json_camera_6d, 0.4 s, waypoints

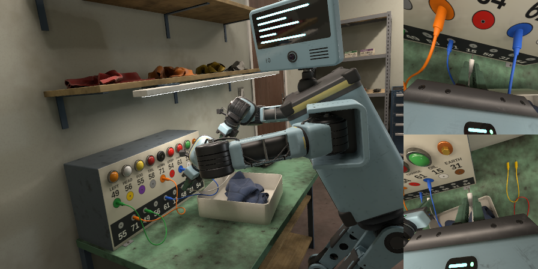R 78 50 1316, -40 78 48, 56 -21 80, 11. L -65 220 1205, -43 75 51, 55 -22 80, 10. Base. Camera 560, -10 -97 -20
{"right": {"position": [0.078, 0.050, 1.316], "rotation": [-0.730, -0.586, 0.351, 0.556, -0.212, 0.803], "gripper": 0.011}, "left": {"position": [-0.065, 0.220, 1.205], "rotation": [-0.713, -0.625, 0.318, 0.554, -0.224, 0.801], "gripper": 0.010}, "base": [0.000, 0.000, 0.000]}

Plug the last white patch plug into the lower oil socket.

{"right": {"position": [0.078, 0.051, 1.316], "rotation": [-0.731, -0.586, 0.351, 0.556, -0.212, 0.804], "gripper": 0.000}, "left": {"position": [-0.072, 0.239, 1.217], "rotation": [-0.712, -0.626, 0.318, 0.555, -0.225, 0.801], "gripper": 0.000}, "base": [0.000, 0.000, 0.000]}
